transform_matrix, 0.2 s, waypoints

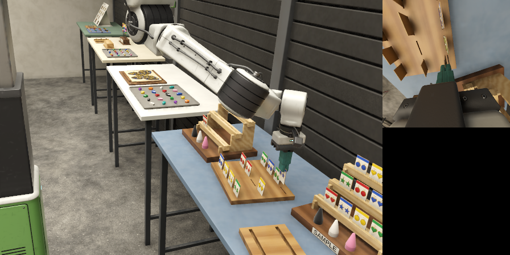R 749 -158 100, 0 0 -100, 99 -16 0, 1. Base. Camera 50 -1043 671, 35 86 -38, 93 -36 5
matrix: 0.158 0.988 0.001 0.749 0.987 -0.158 0.005 -0.158 0.005 0.000 -1.000 0.100; gripper: 0.001
base: 0.000 0.000 0.000

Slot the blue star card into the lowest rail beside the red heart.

matrix: 0.140 0.990 0.003 0.734 0.990 -0.140 0.022 -0.119 0.023 0.000 -1.000 0.126; gripper: 0.000
